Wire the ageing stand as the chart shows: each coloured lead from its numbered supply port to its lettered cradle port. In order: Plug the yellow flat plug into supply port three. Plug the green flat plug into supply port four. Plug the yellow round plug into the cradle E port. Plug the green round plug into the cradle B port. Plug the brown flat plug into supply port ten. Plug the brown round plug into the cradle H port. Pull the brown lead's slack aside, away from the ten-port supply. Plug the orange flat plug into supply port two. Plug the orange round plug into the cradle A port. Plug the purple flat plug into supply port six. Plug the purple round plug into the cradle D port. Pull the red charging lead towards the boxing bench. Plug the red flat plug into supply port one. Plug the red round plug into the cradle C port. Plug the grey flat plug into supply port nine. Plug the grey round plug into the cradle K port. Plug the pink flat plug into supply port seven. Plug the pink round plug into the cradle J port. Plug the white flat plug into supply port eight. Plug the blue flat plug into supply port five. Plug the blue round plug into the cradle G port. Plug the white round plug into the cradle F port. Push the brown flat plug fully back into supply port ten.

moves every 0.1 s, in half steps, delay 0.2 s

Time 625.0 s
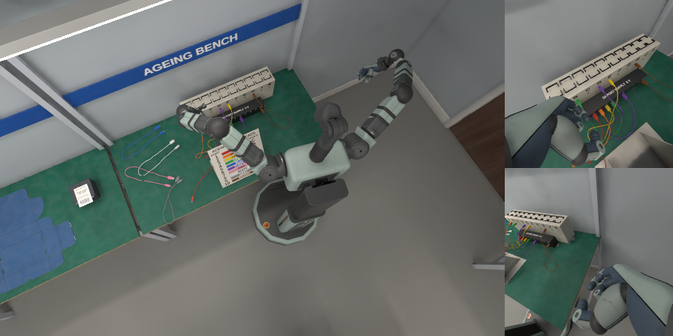C573 R653841485457560433462555574010t514523591i514556591m505537562r492534555e671783430 L447851430561575475528450418009t514476590i514445592m505464562r491466555e470770380

L498476493495520496500
L501490496
hold
hold
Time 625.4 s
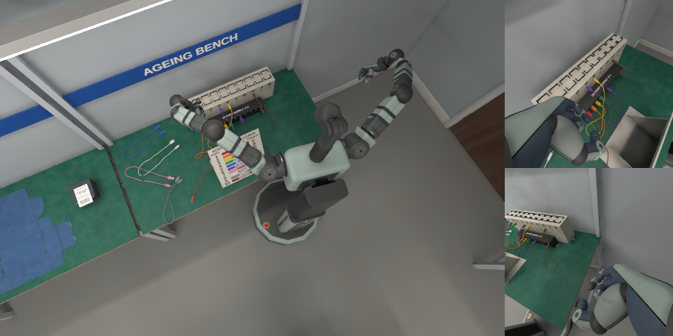C573 R653841485457560433462555574010t514523591i514556591m505537562r492534555e671783430 L445843429556571456505445417009t514476590i514445592m505464562r491466555e466775379

hold
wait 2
L503500497
hold
hold
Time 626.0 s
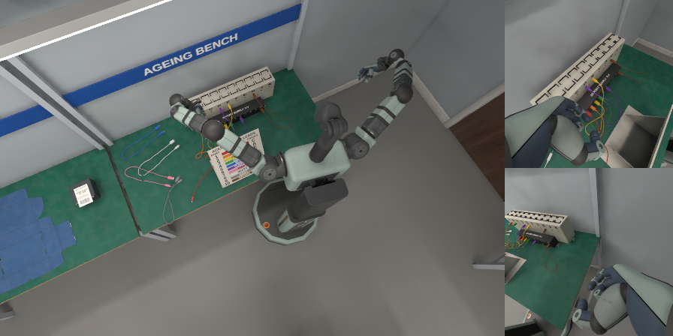C573 R653841485457560433462555574010t514523591i514556591m505537562r492534555e671783430 L445843429556570456504444417009t514476590i514445592m505464562r491466555e466775379

hold
B500502502
B500507509
B500515520
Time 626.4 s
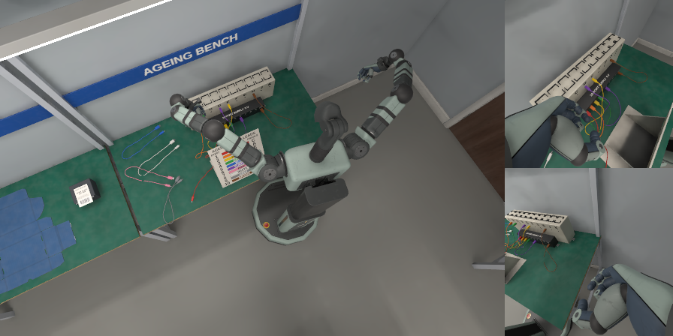C573 R653841485457560432462555574010t514523591i514556591m505537562r492534555e671783430 L445843428556570456505444417009t514476590i514445592m505464562r491466555e466775379

B500523530
B500530539
B500537548
B500543557
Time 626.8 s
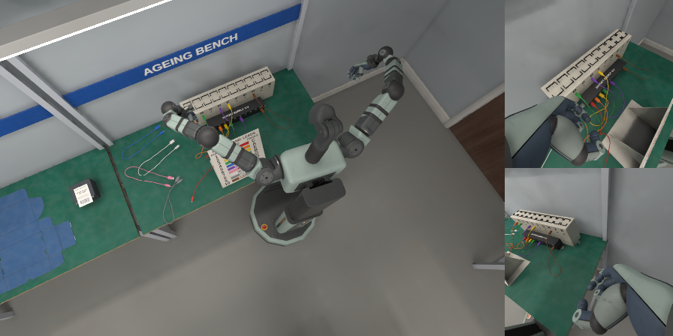C573 R637842488461560430456555571010t514523591i514556591m505537562r492534555e660782433 L434843417558571460511444418009t514476590i514445592m505464562r491466555e459775371

B499547563
B498551568
B498555573
B498558576
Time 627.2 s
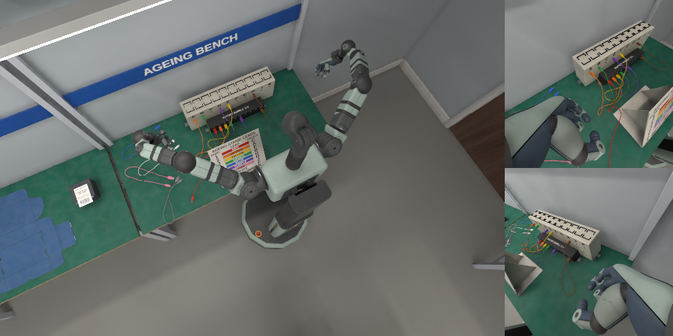C573 R591842490475560424444556562010t514523591i514556591m505537562r492534555e627782440 L404843384565570471525444421009t514476590i514445592m505464562r491466555e439775345

B498559578
B498559578
B498558577
B498556574
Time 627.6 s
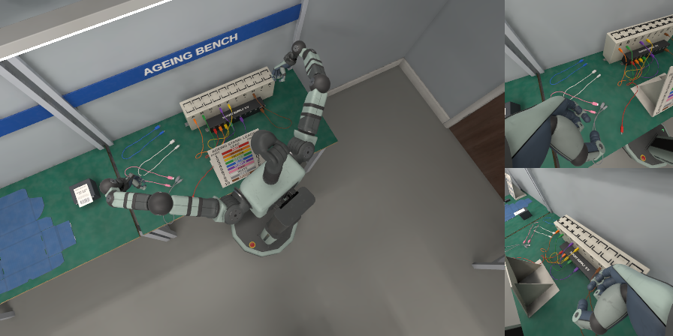C573 R526841478496560420430556545010t514523591i514556591m505537562r492534555e569782438 L374843325571570490545444430009t514476590i514445592m505464562r491466555e417775293

B498553570
B498549565
B499544559
B500538551
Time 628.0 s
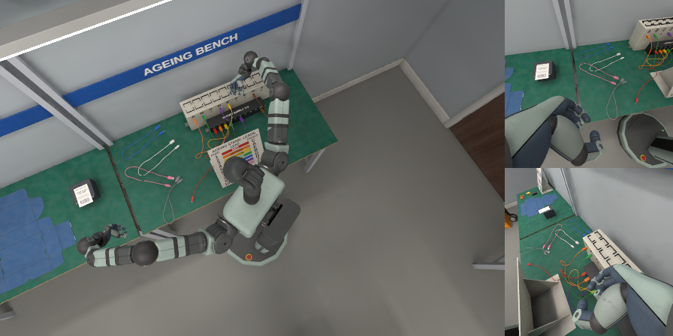C573 R482841458512560421423556530010t514523591i514556591m505537562r492534555e537782430 L363843279571570504558444440009t514476590i514445592m505464562r491466555e412775260

B500532542
B500525533
B500518524
B500510514
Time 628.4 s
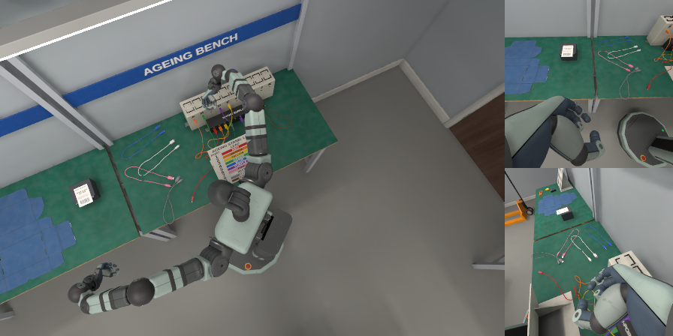C573 R451841437524560424419556518010t514523591i514556591m505537562r492534555e508783417 L360843242570570514566444450009t514476590i514445592m505464562r491466555e412775229

hold
hold
hold
hold
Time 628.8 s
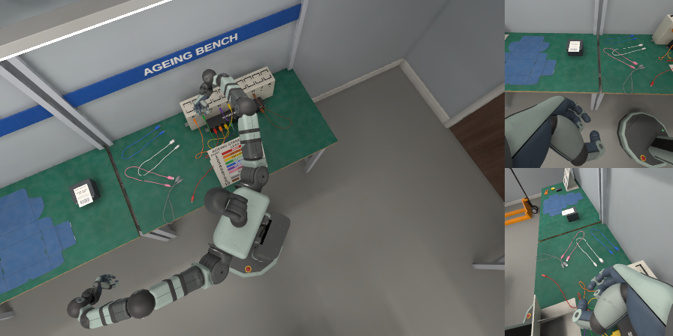C573 R445841432526560424418556516010t514523591i514556591m505537562r492534555e499783412 L361843234569570517568444452009t514476590i514445592m505464562r491466555e413775220

hold
hold
hold
hold
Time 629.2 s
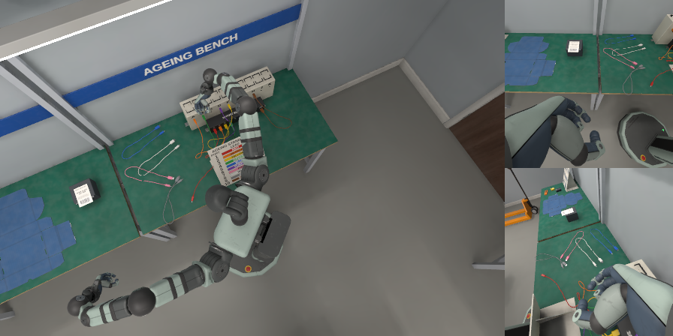C573 R445841432526560424418555516010t514523591i514556591m505537562r492534555e500783412 L361843234569570516568444452009t514476590i514445592m505464562r491466555e412775220

hold
R495474498503500501500
R482452488506500504500
R460466458514498507500
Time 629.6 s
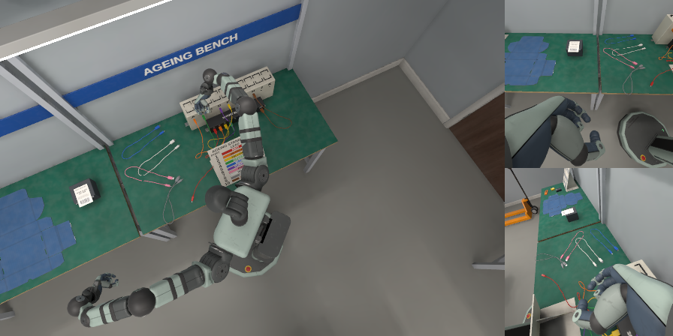C573 R445839433526560425418555516010t514523591i514556591m505537562r492534555e500782411 L361843235569570516568444452009t514476590i514445592m505464562r491466555e412775220

R443496428522496510500
R439524413523496514500
R446548410523496514500
R454560413521496515500
